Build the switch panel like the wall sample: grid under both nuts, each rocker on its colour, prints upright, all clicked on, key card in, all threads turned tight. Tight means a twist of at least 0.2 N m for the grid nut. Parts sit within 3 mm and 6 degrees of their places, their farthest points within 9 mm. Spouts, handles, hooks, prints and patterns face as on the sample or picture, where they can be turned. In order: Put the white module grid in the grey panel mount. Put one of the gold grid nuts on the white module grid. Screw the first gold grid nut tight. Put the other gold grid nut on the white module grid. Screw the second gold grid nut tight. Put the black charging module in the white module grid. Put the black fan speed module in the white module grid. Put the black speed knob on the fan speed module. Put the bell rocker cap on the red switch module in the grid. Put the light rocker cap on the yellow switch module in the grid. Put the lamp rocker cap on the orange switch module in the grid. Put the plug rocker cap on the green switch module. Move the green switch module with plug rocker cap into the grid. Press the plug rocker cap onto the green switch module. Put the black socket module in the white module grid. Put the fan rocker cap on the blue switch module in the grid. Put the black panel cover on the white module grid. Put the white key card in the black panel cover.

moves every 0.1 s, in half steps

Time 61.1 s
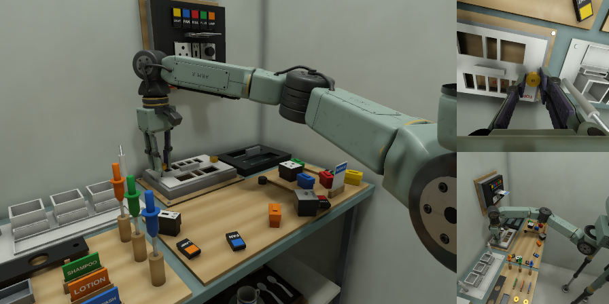C519 R458568422500600499435499424025e542522392

R495510508
R498504501
hold
hold
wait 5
R500502500
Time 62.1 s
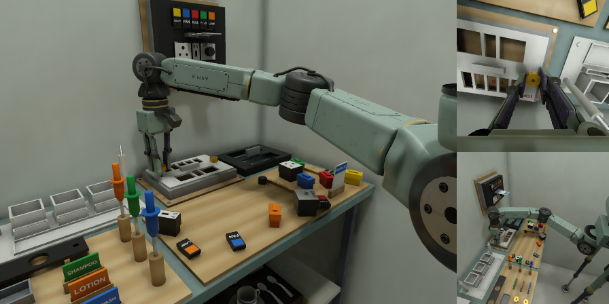C519 R458569422500600500435500424025e542522392

R501504502
R501506502
R500506500
R500508500
R500512500
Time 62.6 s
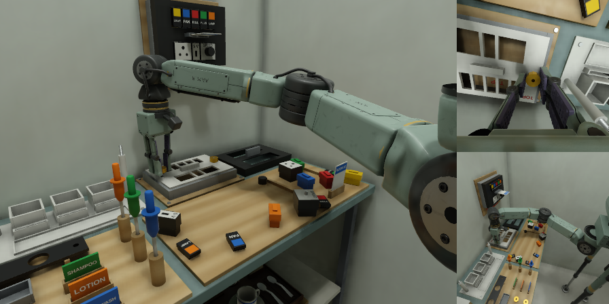C519 R458571422500600500435500424025e542523392

R500512500
R500510500
R500506500
hold
hold
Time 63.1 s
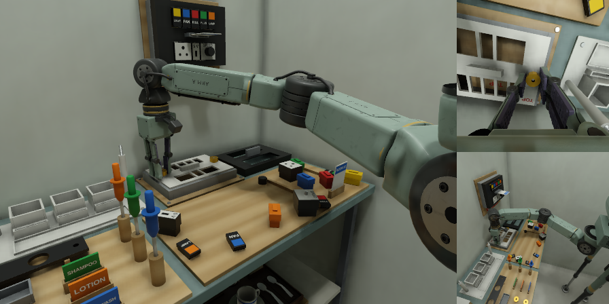C519 R458572422500600500435500424025e542524392

R500504500500544500500
R500504500500588500500
R500504500500604500500
R500504500500608500500
R500504500500606500500
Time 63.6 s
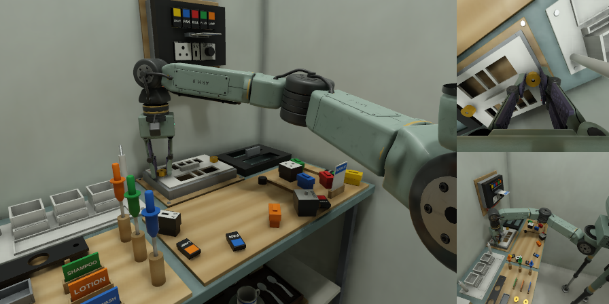C519 R458572422500600500400500494025e543523392

R501504502500608500500
R501504502500608500500
R501504502500608500500
R501504502500608500500
R501504502500608500500e503504501
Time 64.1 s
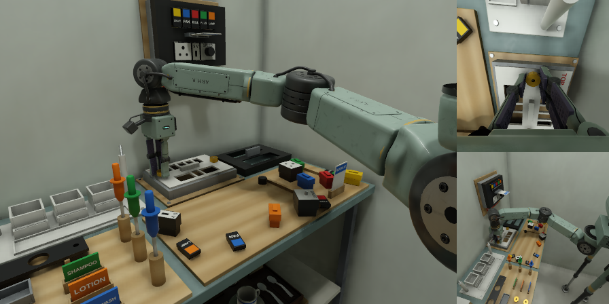C519 R458572422500600500439500579025e543522392

R501504502500606500500
R501504502500608500500
R501504502500608500500
R501504502500608500500
R501504502500608500500
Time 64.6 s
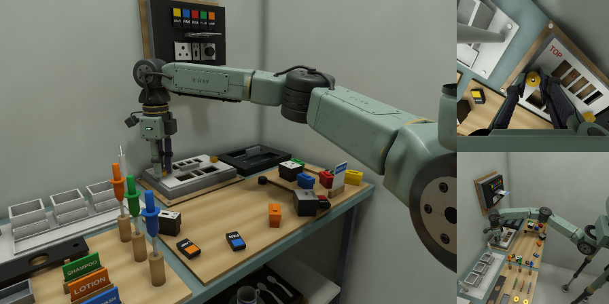C519 R458573422500600500532500595025e543521392

R501504502500608500500
R501504502500608500500
R501504502500608500500
R503504501500608500500
R503504501500604500500
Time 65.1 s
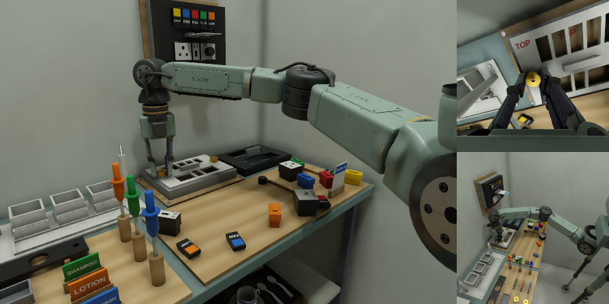C519 R458573422500600500597500526025e543520392

R503504501500606500500
R503504501500606500500
R503504501500606500500
R503504501500606500500
R503504501500606500500
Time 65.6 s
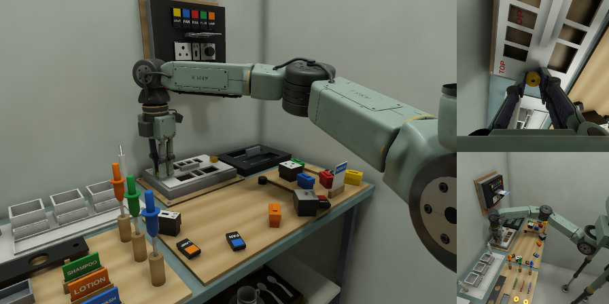C519 R458573422500600500576500435025e543518391

R503504501500608500500e503500501
R502504499500608500500
R502504499500598500510
R502504499500558500507
R500504500500510500500
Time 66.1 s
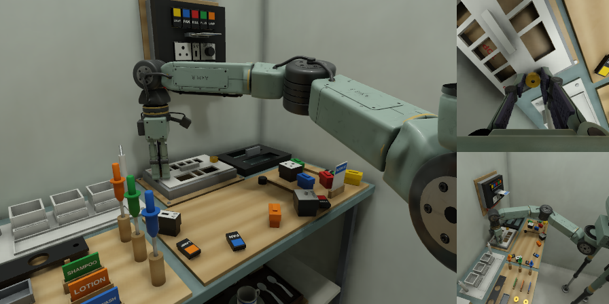C519 R458573422500600500511500401032e543517391

R500500500500454500500
R500500500500412500500
R500500500500396500500
R500500500500392500500
R500500500500392500500
